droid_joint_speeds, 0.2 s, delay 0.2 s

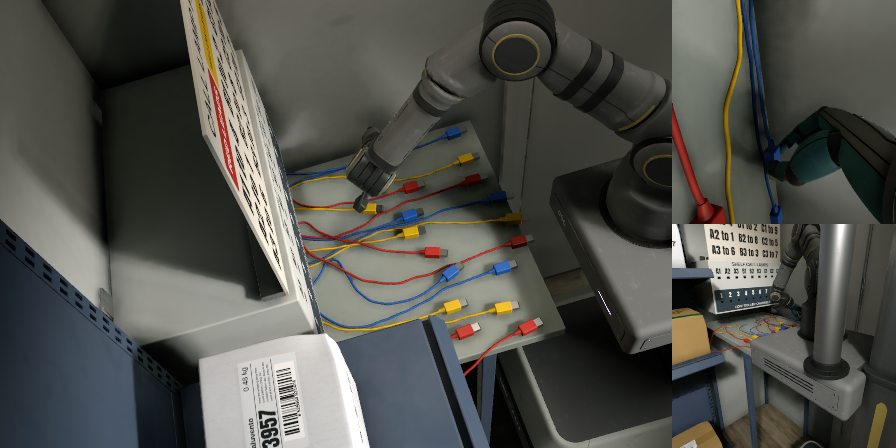R joints 37 49 19 98 -80 70 95, 387 -295 868, -55 -22 -81, 26 -96 9, 5, tips 13 27 104, 13 53 105, 6 37 53. Torso joints 579. Base. Camera 509 484 1883, 2 -55 -84, -96 23 -17

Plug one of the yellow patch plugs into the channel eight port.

[0.00, 0.00, 0.00, 0.00, 0.00, 0.00, 0.01, 0.88, 0.000, -0.011, 0.001, 0.000, 0.012, 0.001, 0.000, 0.000, 0.000, 0.000, 0.000, 0.000, 0.00]
